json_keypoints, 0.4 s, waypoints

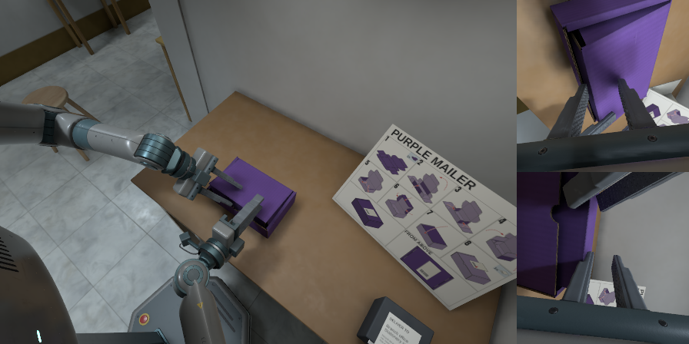R 485 14 932, 95 19 -25, 25 5 97, 29. L 461 99 907, 41 -43 -80, 91 19 37, 47. Base. Camera 293 -213 1568, 35 40 -84, 72 -69 -3
{"right": {"points": [370.9, -9.0, 962.0, 478.6, 13.2, 908.0, 490.8, 15.5, 955.8]}, "left": {"points": [411.5, 149.7, 1003.9, 491.9, 104.9, 919.9, 430.6, 92.3, 895.0]}, "base": [0.0, 0.0, 0.000]}

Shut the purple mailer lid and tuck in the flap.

{"right": {"points": [370.1, -9.2, 960.6, 477.4, 12.9, 905.8, 490.0, 15.5, 953.8]}, "left": {"points": [411.8, 149.4, 1004.7, 492.4, 104.6, 921.0, 431.4, 92.0, 895.9]}, "base": [0.0, -0.1, 0.000]}
